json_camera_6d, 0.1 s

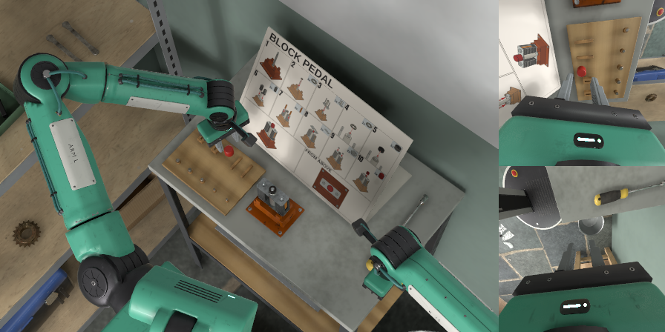R 275 237 1684, 5 40 91, 65 -71 27, 29. L -52 -58 1966, 7 40 92, -83 53 -16, 35. Base. Camera 1857, -7 -40 -91
{"right": {"position": [0.275, 0.237, 1.684], "rotation": [-0.754, -0.583, 0.301, 0.654, -0.706, 0.271], "gripper": 0.029}, "left": {"position": [-0.052, -0.058, 1.966], "rotation": [0.551, 0.749, -0.368, -0.831, 0.531, -0.164], "gripper": 0.035}, "base": [0.000, 0.000, 0.000]}

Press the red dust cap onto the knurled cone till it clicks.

{"right": {"position": [0.276, 0.237, 1.684], "rotation": [-0.755, -0.583, 0.301, 0.654, -0.706, 0.272], "gripper": 0.029}, "left": {"position": [-0.053, -0.057, 1.980], "rotation": [0.621, 0.700, -0.352, -0.780, 0.594, -0.197], "gripper": 0.035}, "base": [0.000, 0.000, 0.000]}
